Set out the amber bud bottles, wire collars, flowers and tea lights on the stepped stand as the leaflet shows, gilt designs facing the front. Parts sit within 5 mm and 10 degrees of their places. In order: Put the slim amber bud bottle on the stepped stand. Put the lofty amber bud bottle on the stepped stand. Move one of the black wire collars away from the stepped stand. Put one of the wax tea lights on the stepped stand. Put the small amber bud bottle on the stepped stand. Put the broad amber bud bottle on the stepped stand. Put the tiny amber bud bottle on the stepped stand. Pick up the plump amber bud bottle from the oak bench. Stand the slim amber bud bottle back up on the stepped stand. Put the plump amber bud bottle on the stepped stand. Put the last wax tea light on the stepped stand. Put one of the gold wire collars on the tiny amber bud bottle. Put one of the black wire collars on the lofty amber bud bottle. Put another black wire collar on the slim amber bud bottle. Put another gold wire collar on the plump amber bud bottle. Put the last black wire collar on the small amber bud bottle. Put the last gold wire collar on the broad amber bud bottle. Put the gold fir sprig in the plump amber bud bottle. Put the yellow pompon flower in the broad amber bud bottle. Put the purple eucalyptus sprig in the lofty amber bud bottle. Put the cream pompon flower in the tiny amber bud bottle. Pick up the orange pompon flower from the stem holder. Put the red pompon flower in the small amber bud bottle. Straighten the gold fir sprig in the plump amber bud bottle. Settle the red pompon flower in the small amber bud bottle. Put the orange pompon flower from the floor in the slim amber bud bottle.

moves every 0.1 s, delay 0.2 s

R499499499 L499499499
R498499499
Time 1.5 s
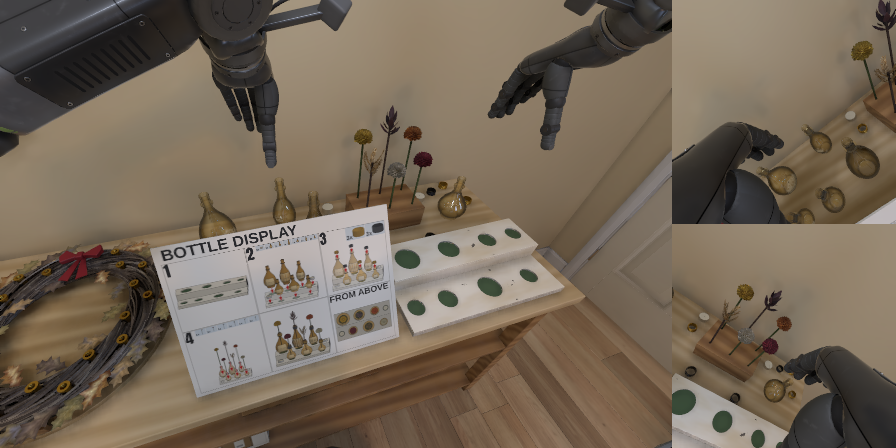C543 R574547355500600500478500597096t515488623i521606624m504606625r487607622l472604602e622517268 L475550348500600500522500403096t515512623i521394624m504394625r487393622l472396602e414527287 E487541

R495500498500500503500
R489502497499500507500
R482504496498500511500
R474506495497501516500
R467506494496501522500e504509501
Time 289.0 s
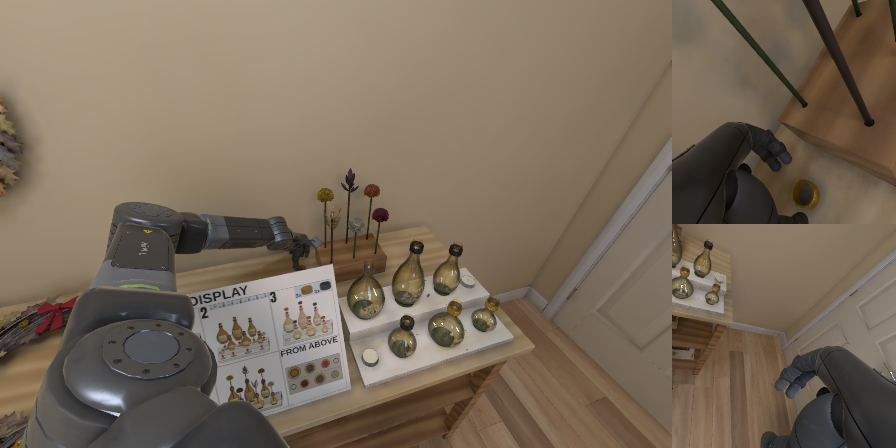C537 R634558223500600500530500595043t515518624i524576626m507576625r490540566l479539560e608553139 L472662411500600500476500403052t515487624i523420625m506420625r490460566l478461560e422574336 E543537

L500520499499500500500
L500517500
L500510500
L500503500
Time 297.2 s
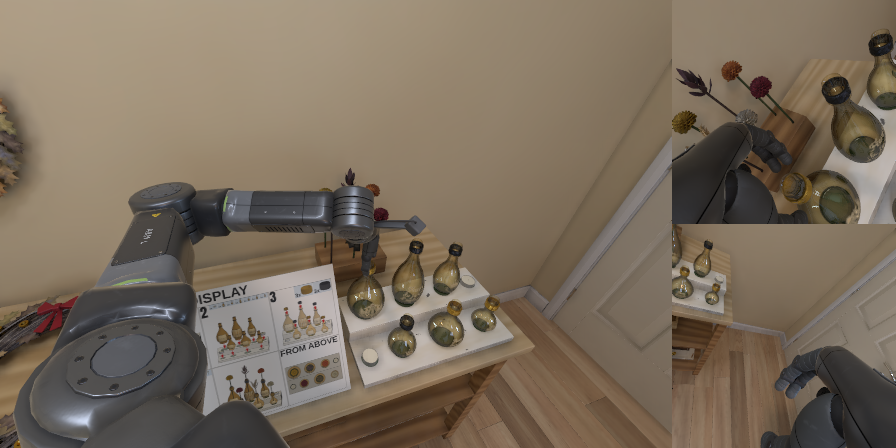C537 R634558223500600500530500595043t515518624i524576626m507576625r490540566l479539560e608553139 L519612362504600496477497403053t515487624i524419626m506419625r490460566l479461560e432567342 E543537

L480484542501507501500
L477487547501508501500
L477487548501508501500
L478486546502508500500
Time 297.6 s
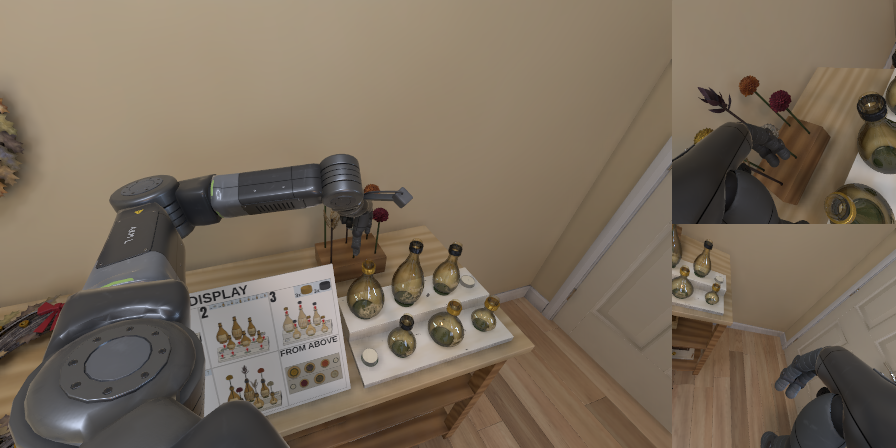C537 R634558223500600500530500595043t515518624i524576626m507576625r490540566l479539560e608553139 L514604374502600497470498404066t515494624i524413626m506413625r490460566l479461560e427564340 E543537

L478486546502508500500
L478486545502507501500e497494499
L480489542502507501500
L485497532501505501500
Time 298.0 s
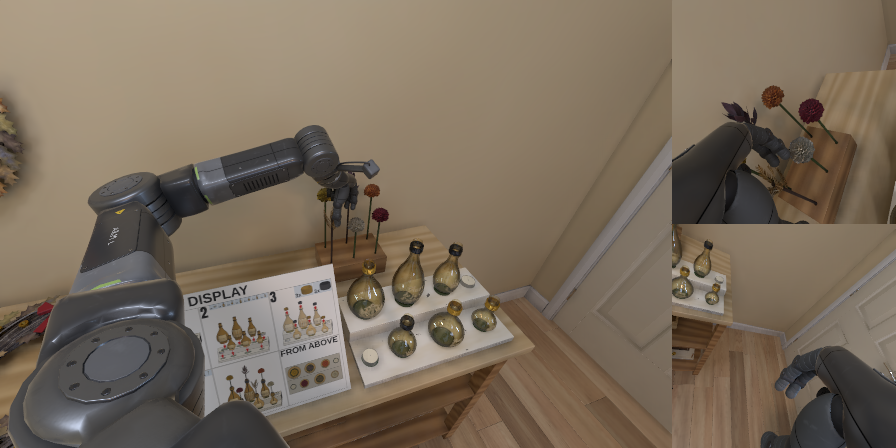C537 R634558223500600500530500595043t515518624i524576626m507576625r490540566l479539560e608553139 L505599392501600499460499409066t515494624i524413625m506413625r490460566l479461560e423562338 E543537

L492505519501503500500
L496506508
hold
hold
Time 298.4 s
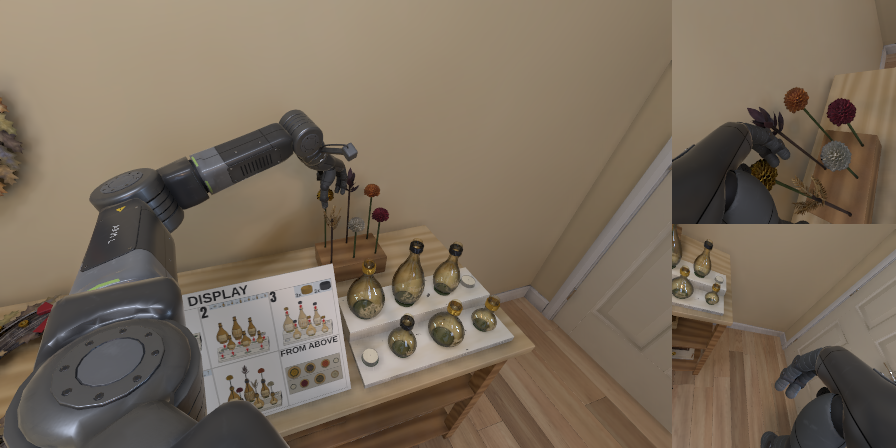C537 R634558223500600500530500595043t515518624i524576626m507576625r490540566l479539560e608553139 L499597406500600500453500412066t515494624i524413625m506413625r490460566l479461560e424561339 E543537

hold
hold
hold
hold
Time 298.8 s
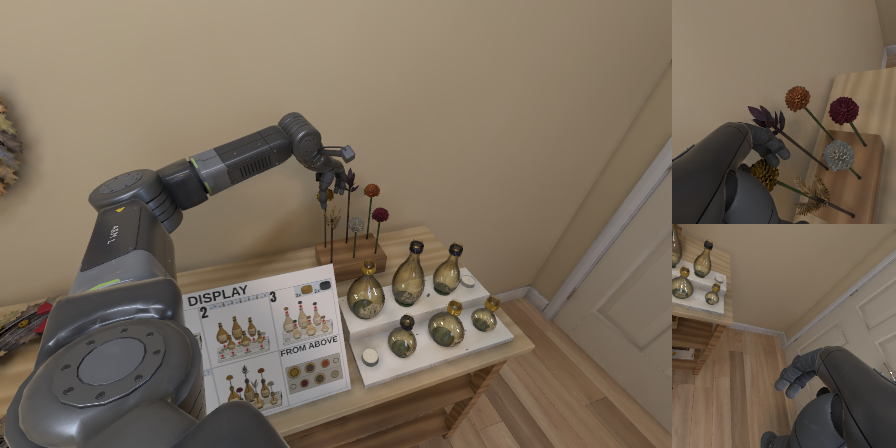C537 R634558223500600500530500595043t515518624i524576626m507576625r490540566l479539560e608553139 L498598406500600500453501412066t515494624i524413625m506413625r490460566l479461560e424561339 E543537

hold
L501499499
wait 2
L500499500
hold
L500504500
L500512500500501501500
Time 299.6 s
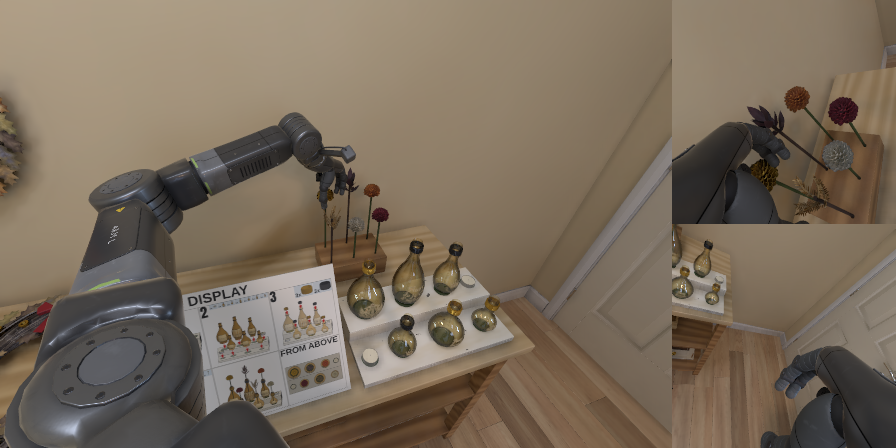C537 R634558223500600500530500595043t515518624i524576626m507576625r490540566l479539560e608553139 L498598406500600500453500412066t515494624i524413625m506413625r490460566l479461560e424561339 E543537

L499520500499501501500
L499523500
L500523500
L500521500
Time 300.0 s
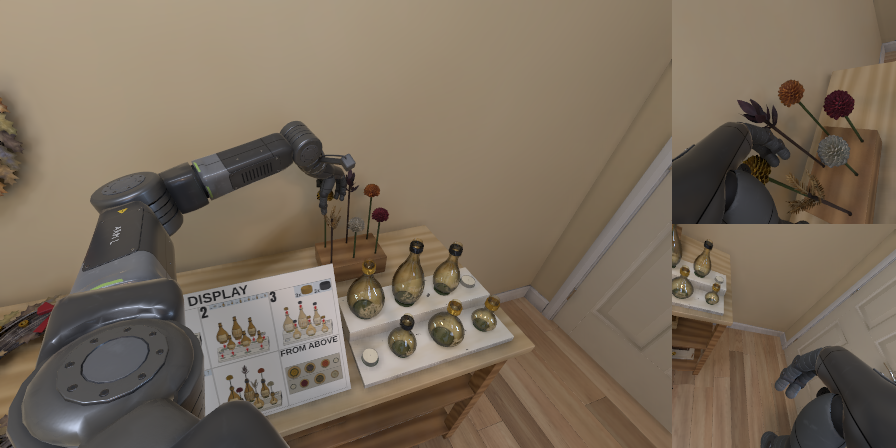C537 R634558223500600500530500595043t515518624i524576626m507576625r490540566l479539560e608553139 L498603406500600500452499412066t515494624i524413625m506413625r490460566l479461560e424562339 E543537

L500514500
L500506500
hold
hold
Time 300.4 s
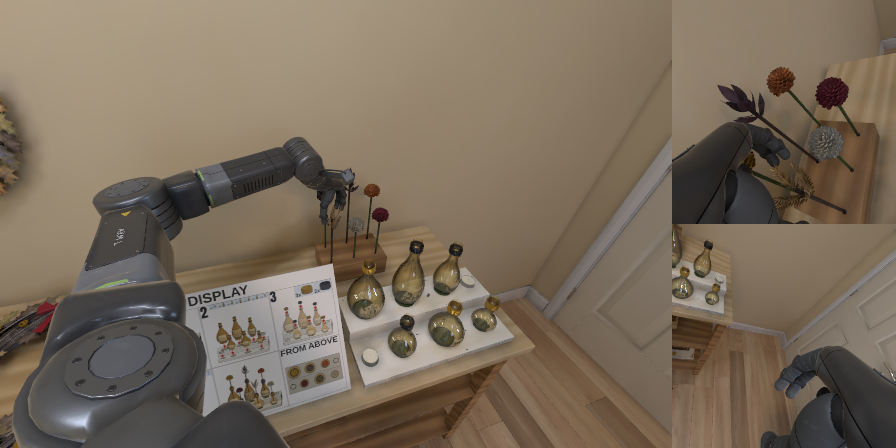C537 R634558223500600500530500595043t515518624i524576626m507576625r490540566l479539560e608553139 L498611406500600499452499412066t515494624i524413625m506413625r490460566l479461560e423564338 E543537

Lt500493500i500505500m500505500
hold
Lm500505500
Lt500495500i500505500m500505500
Lt500496500i500505500m500505500
Lt500496500i500505500m500505500
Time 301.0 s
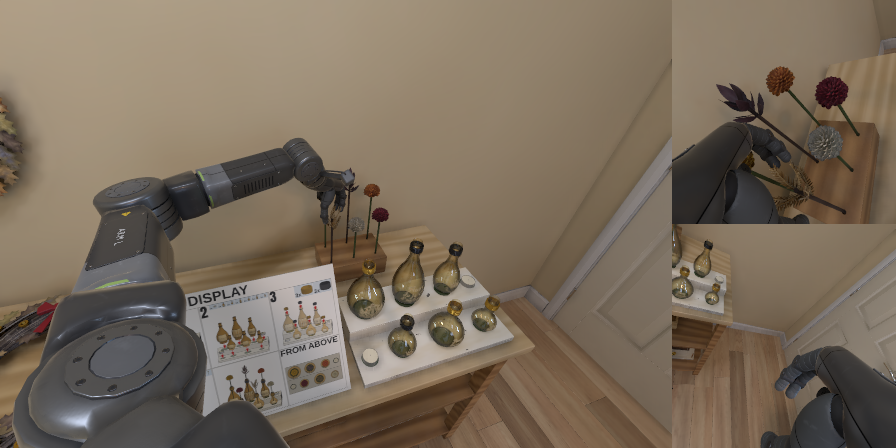C537 R634558223500600500530500595043t515518624i524576626m507576625r490540566l479539560e608553139 L498611406500600500452499412055t515488624i523418626m506418625r490460566l479461560e423564338 E543537

Lt500496500i500505500m500505500
Lt500496500i500505500m500505500
Lt500496500i500505500m500505500
Lt500497500i500505500m500505500
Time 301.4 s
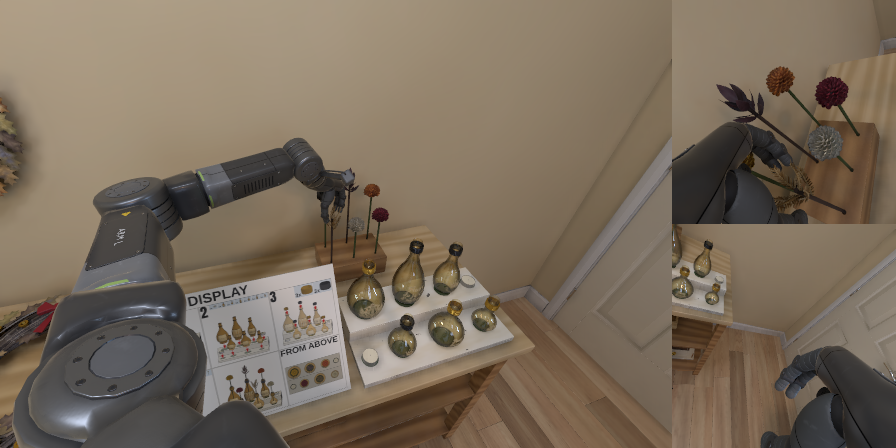C537 R634558223500600500530500595043t515518624i524576626m507576625r490540566l479539560e608553139 L498611406500600500452499412045t515484624i523423626m506424625r490460566l479461560e423564338 E543537

Lt500501500i500505500m501500500
Li500506500m500499500
Lt500497500i500501500m500502500
Lt500495499m500503499r500500498l500500498
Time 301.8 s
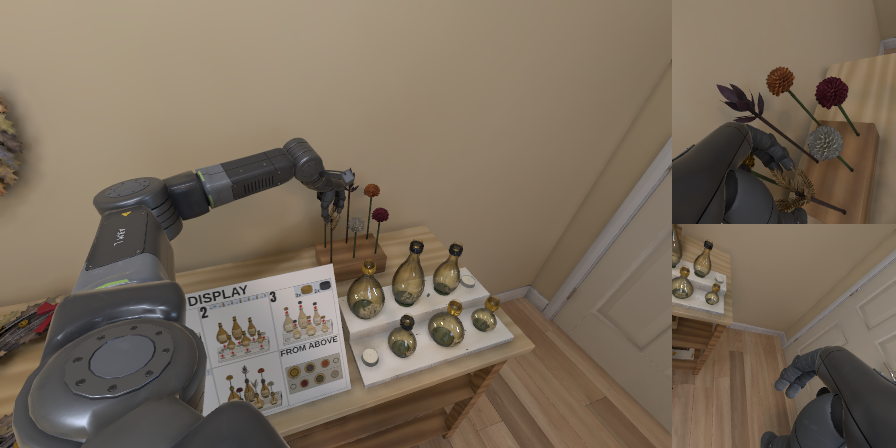C537 R634558223500600500530500595043t515518624i524576626m507576625r490540566l479539560e608553139 L498611406500600500452499412040t515483624i524429626m506427626r490460566l479461560e423564338 E543537

Li500500499
Lt500495499r500500497l500500498
Lt500496500l500499498
Lr499499498
hold
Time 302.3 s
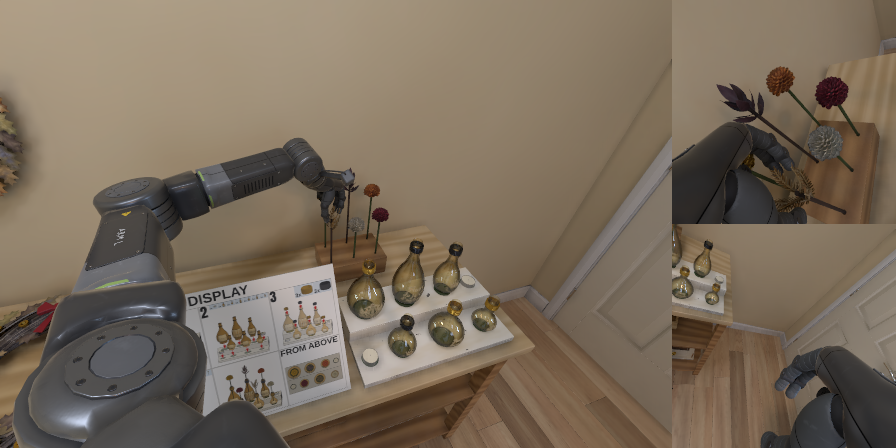C537 R634558223500600500530500595043t515518624i524576626m507576625r490540566l479539560e608553139 L498611406500600500452499412039t515482624i524429625m506428625r491460564l479461558e423564338 E543537

L500498500
L500489500
L500478500
L500470500
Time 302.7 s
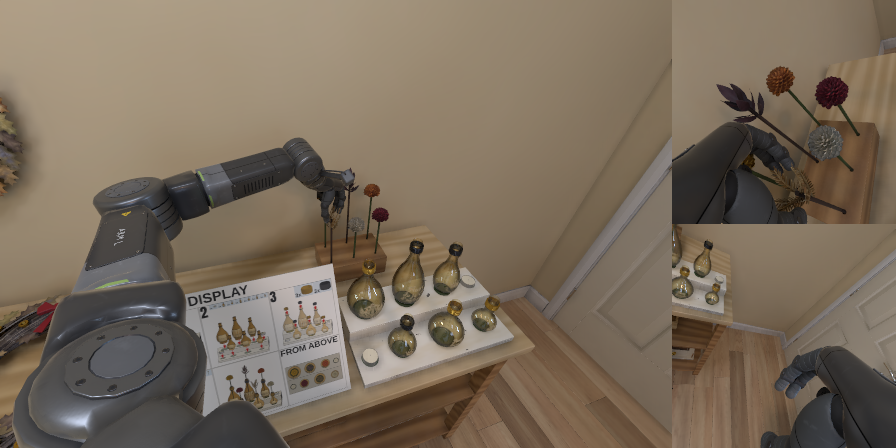C537 R634558223500600500530500595043t515518624i524576626m507576625r490540566l479539560e608553139 L498611406500600499452499412039t515482624i524429625m506428625r490459562l479460556e423564338 E543537

L500467500
L500467499
L500466499
L500464500
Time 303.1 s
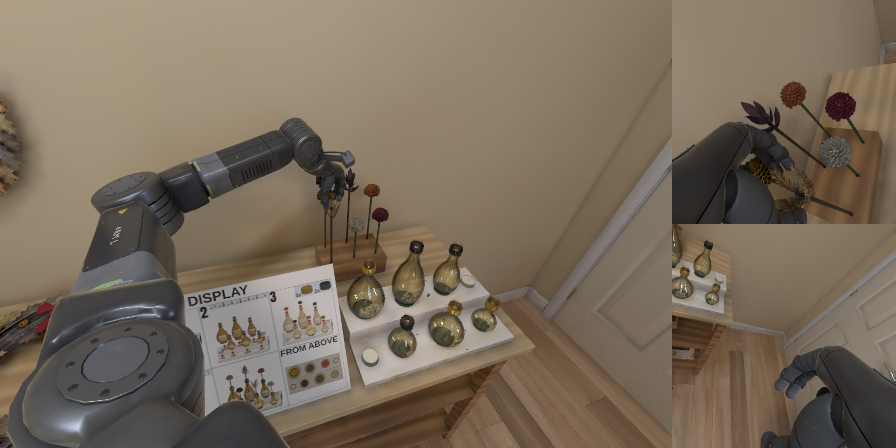C537 R634558223500600500530500595043t515518624i524576626m507576625r490540566l479539560e608553139 L498599407500600500452500412039t515482624i524429625m506428625r490459562l479460556e424562339 E543537

L501460499e506489504
L505454495
L510452487
L519460475
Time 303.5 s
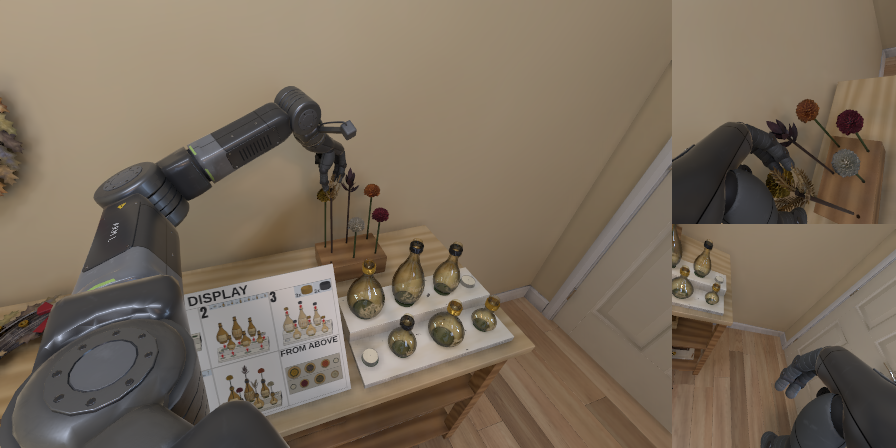C537 R634558223500600500530500595043t515518624i524576626m507576625r490540566l479539560e608553139 L498584406500600500452500412039t515482624i524429625m506428625r490459562l479460556e426559340 E543537

L527472464t501496500
L532483458500500500500
L533489456
L535492456
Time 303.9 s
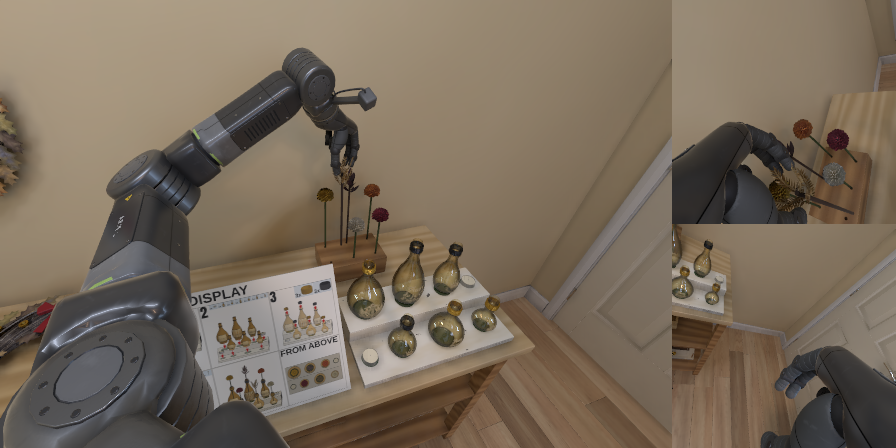C537 R634558223500600500530500595043t515518624i524576626m507576625r490540566l479539560e608553139 L507570395500600500452500412039t515482624i524429625m506428625r490459562l479460556e431555342 E543537

L537493458500500499500e521494507
L539493460
L541493462
L544493466
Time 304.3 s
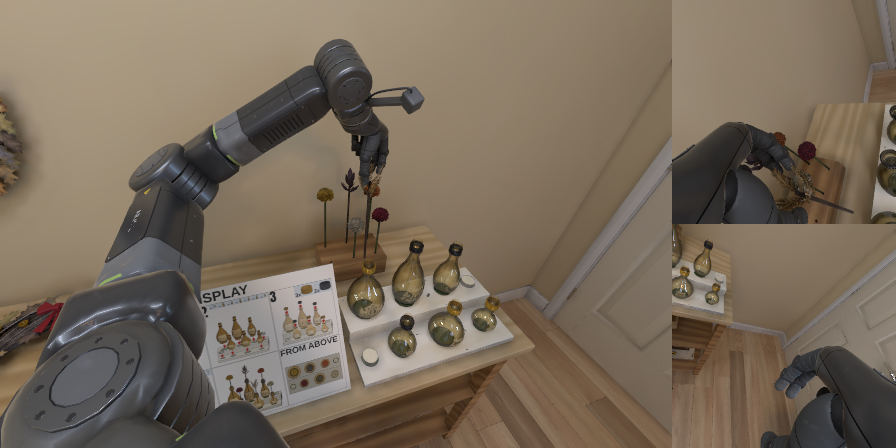C537 R634558223500600500530500595043t515518624i524576626m507576625r490540566l479539560e608553139 L521566378501600500452501412039t516482625i524429625m506428625r490459562l479460556e438554345 E543537

L546493469
L548493472
L549493474
L550493477500500499500e549489498
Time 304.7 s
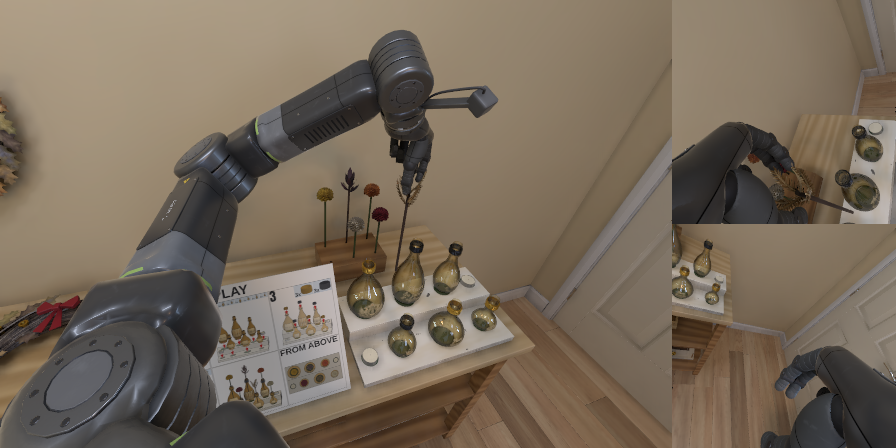C537 R634558223500600500530500595043t515518624i524576626m507576625r490540566l479539560e608553139 L539564364501600500452501412039t516482625i524429625m506428625r490459562l479460556e454551348 E543537

L550494478e548489495
L548498480e546490492
L543505482e541497491
L528513488501500499500
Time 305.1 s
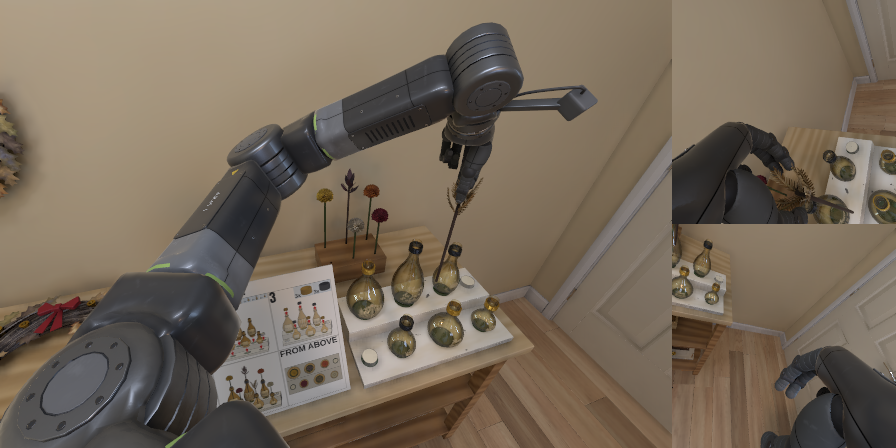C537 R634559223500600500530500595043t515518624i524576626m507576625r490540566l479539560e608553139 L560562355501600500452501412039t516482625i524429625m506428625r490459562l479460556e474548348 E543537

L512518494
L500513499
hold
hold
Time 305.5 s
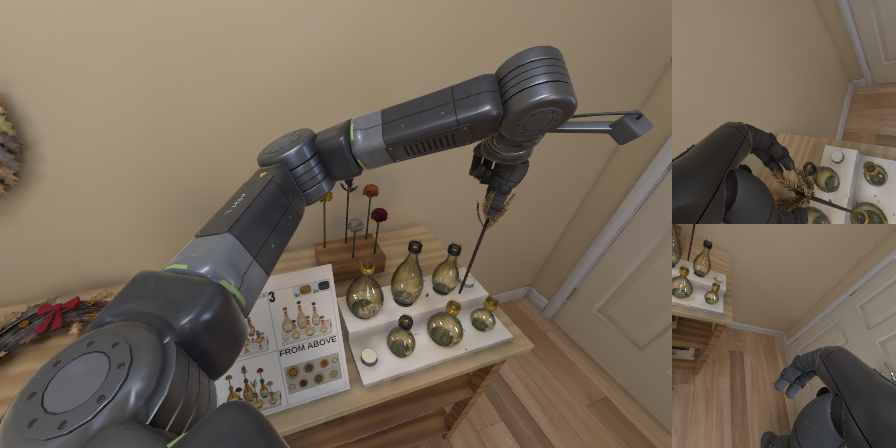C537 R634559223500600500530500595043t515518624i524576626m507576625r490540566l479539560e607553139 L570567350501600501452501412039t516482625i524429625m506428625r490459562l479460556e485548346 E543537

hold
hold
L499499500
hold
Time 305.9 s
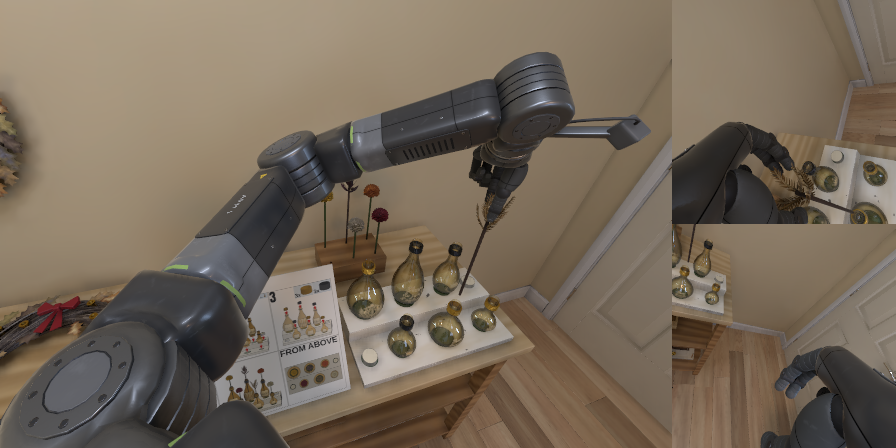C537 R634558223500600500530500595043t515518624i524576626m507576625r490540566l479539560e608553139 L570568350502600501452502412039t516482625i524429625m506428625r490459562l479460556e486549346 E543537

L496499502
hold
hold
hold
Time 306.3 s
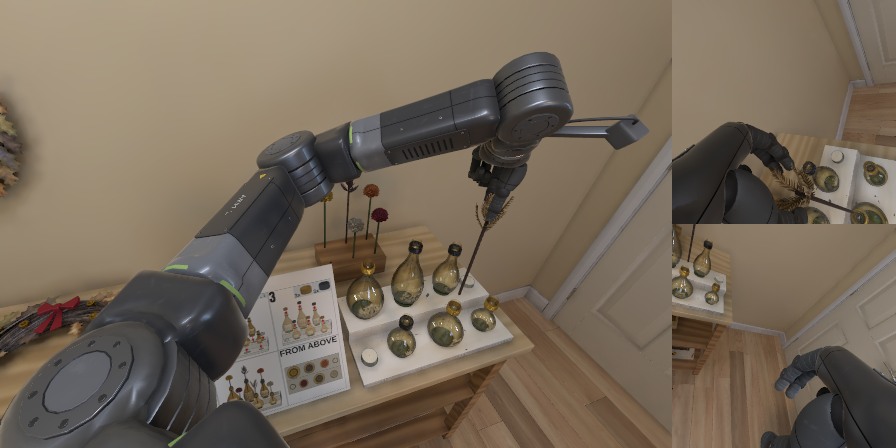C537 R634558223500600500530500595043t515518624i524576626m507576625r490540566l479539560e608553139 L570568351502600501453502412039t516482625i524429625m506428625r490459562l479460556e485549346 E543537

L499500499
L499501499
L499503500499500500500
L498504500
L498505500499500501500
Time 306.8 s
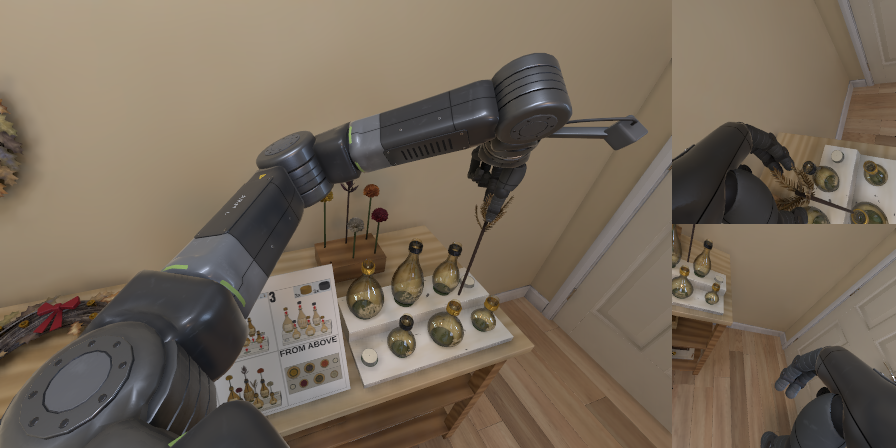C537 R634558223500600500530500595043t515518624i524576626m507576625r490540566l479539560e608553139 L570568350502600501453502412039t516482625i524429625m506428625r490459562l479460556e485549346 E543537

L499505500499500501500
L499504499
L499503499499500500500
L498505500
